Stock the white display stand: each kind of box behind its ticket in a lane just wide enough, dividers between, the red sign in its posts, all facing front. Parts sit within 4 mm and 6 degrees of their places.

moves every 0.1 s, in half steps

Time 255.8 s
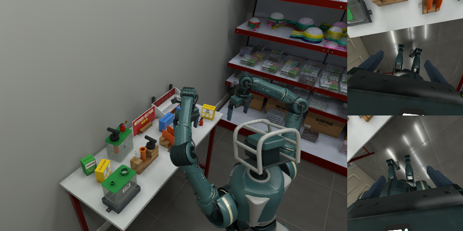C537 R585697517500600500583500555110e653672509 L516704492500600500583500556110e509671420

hold
R500496500 L500496500
R500486500e500486500 L500486500e500486500
R500472500e500470500 L500472500e500470500
R500460500e500458500 L500460500e500458500
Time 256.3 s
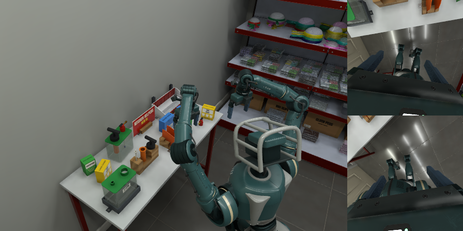C537 R585693517500600500583500555110e653669508 L516700492500600500583500556110e509668421

R500450500e498456500 L500450500e502456502
R500446500e496456499 L500446500e502456502
R500452500e498456500 L500452500e502458502
R500458500e500458500 L500458500e500458500
R500460500e500458500 L500460500e500458500
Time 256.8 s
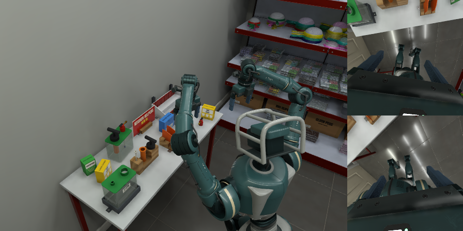C537 R585680517500600500583500555110e653657508 L516687492500600500583500556110e510657421

R500458500e500458500 L500458500e500458500
R500458500e500458500 L500458500e500458500
R500460500e500458500 L500460500e500458500
R500460500e500458500 L500460500e500458500
R500458500e500458500 L500458500e500458500
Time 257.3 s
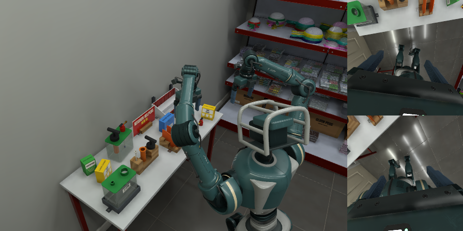C537 R585669517500600500583500555110e653646508 L516676492500600500583500556110e510646421

R500458500e500458500 L500458500e498458500
R500460500e502458500 L500460500e498458500
R500468500e504458503 L500468500e496458497
R500480500e506468503 L500480500e497468495
R500492500 L500492500
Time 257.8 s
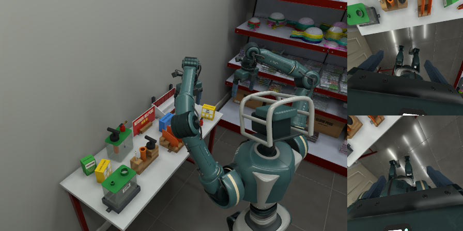C537 R585661517500600500583500555110e653636509 L516668492500600500583500556110e509635421

hold
hold
hold
hold
B503498502
B509495505
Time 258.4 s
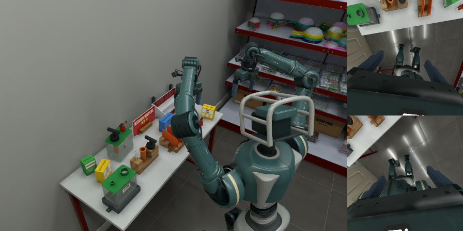C537 R585661517500600500583500556110e653636509 L516668492500600500582500557110e509635421

B517490510
B525485515
B533481520
B541477524
B547473527
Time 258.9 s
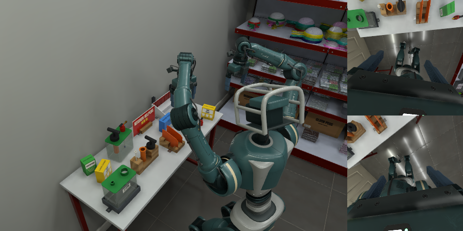C537 R578661534500600500579500561110e647636528 L510668505500600500578500562110e508635432

B552470530
B556469533
B560467535
B562466536
B563465537
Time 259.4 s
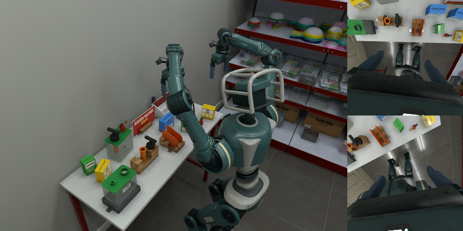C537 R560661566500600500571500570110e631636567 L497668529500600500570500571110e505635455

B562465537
B561466536
B558468534
B554470532
B549472529
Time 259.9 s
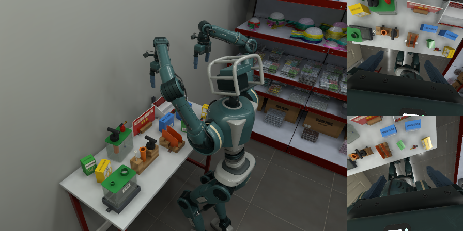C537 R539661595500600500562500579110e609636606 L481668550500600500561500580110e498635478

B544475526
B538479522
B530483518
B522487513
B513492508
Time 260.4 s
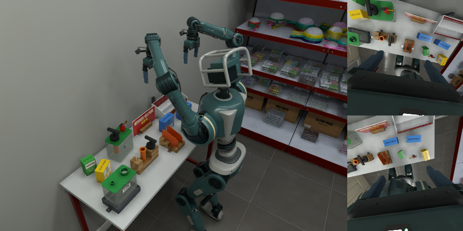C537 R527661609501600500556500583110e593636627 L472668560500600500555500583110e493635491

B505497503
hold
hold
R500502500
R496510501500500498500
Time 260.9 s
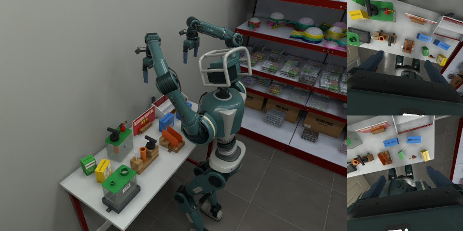C537 R526661610500600500556500583110e592636628 L471668561500600500555500584110e492635492

R492520501503502494500e485506508
R486534500505504493500e473510516
R480550499506506491500e464516522
R476566498506506489500e455522525
R477576494508506487500e446530530
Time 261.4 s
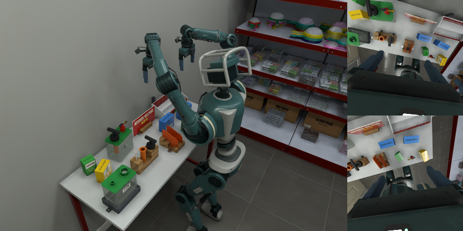C537 R522674610509600505559491580110e585639633 L471668561500600500555500584110e492635492

R477584490510504488500e442536533
R478592486510504489500e438544534
R481598483509504493500e435554536
R485598479509504495500e437562538
R488596474506504499500e439568536
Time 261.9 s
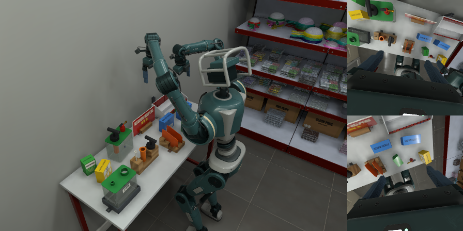C537 R517698605517598513561479577110e568652642 L471668561500600500555500584110e492635492

R491592468501502504500e442574533
R496586465499502508500e448580530
R498578463496504510500e455582527
R500570462494506511500e460580522
R502560462492506511500e466578519
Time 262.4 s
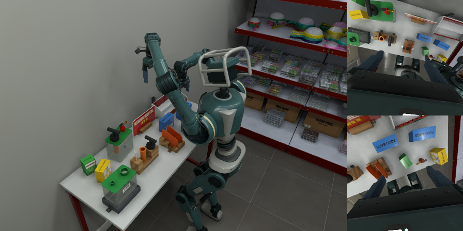C537 R516719596509599511565486575110e555672649 L471668561500600500555500584110e492635492

R504550462490506511500e473572514
R504540464488506510500e480566511
R505532470488506510500e487556508
R504524476490506509500e491544507
R503516484493506505500e495532505
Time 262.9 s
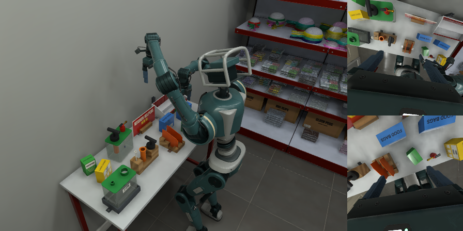C537 R517728588501600501570498572110e550688652 L471668561500600500555500584110e492635492

R502508490495504503500e498516502
Re500508502
R500500498
hold
hold
hold
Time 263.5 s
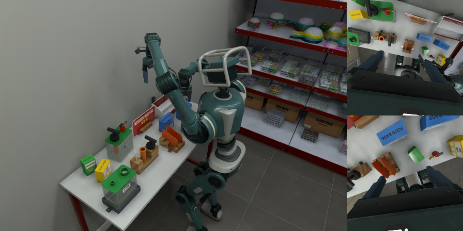C537 R517729587500600500571500571110e550690652 L471668561500600500555500584110e492635492

hold
R500500502
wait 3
R494510477500494500460e488482486 L493518481502500502500e482514473
R486526453500488500460e468478470 L487536457503500505500e461532441
R478552427500484500460e445502454 L477554429505500507500e452546411
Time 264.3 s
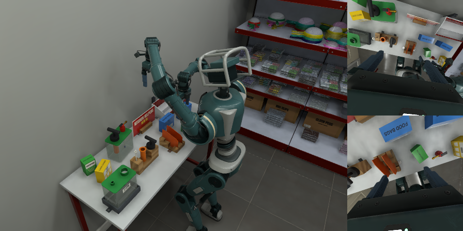C537 R515733581500600500567500575092e547688649 L470673555498600502555500584110e489638486

R475576417500482500460e430528444 L471564416507500509500e452558397
R477588417500482500460 L472572412507500509500e463566392
R478586425500484500460 L472574410507500509500e465580395
R485568447498488500460 L473574408506500511500e474588398
R491546470498492500464 L473574408506498511500e482598404
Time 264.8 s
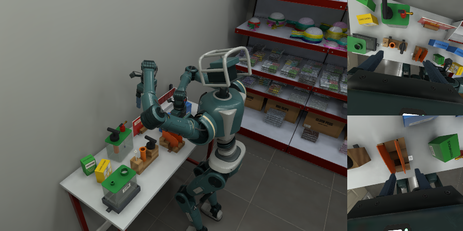C537 R510753563501600500556500583047e531697635 L462692532489599508555500583110e479657459

R498526489 L472574410505498509500e491606409
R498514498500500502500 L472572410505500509500
R500506500 L474570413505500509500
L475566417505500509500
L481552434503500507500
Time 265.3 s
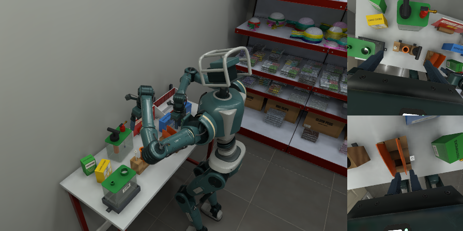C537 R510756562500600500555500583024e530699634 L456710509481597513555500583110e481686437

L488536453503498505500
L494518477
hold
hold
hold
